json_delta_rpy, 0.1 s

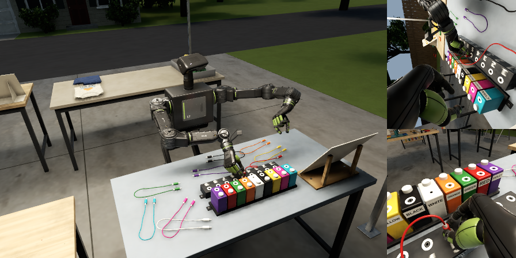R 597 57 69, 46 46 -76, 71 -71 0, 0, tips 16 37 124, 17 57 126, 6 44 72, -10 40 64, -21 39 58. L 568 317 234, 70 -14 -70, 20 98 0, 13, tips 15 -27 124, 15 -66 125, 6 -44 74, -10 -40 66, -21 -39 60. Base. Camera 1495 -566 935, -81 32 -49, 39 92 -4

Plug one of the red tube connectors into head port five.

{"right": {"position": {"x": -1.6, "y": 0.1, "z": -2.8}, "thumb": {"thumb_x": 1.3, "thumb_y": 4.3, "thumb_z": -3.3}, "index": {"index_x": 1.7, "index_y": -4.0, "index_z": -3.1}, "middle": {"middle_x": 0.0, "middle_y": 0.1, "middle_z": -2.3}, "ring": {"ring_x": 0.0, "ring_y": 0.0, "ring_z": -2.1}}}
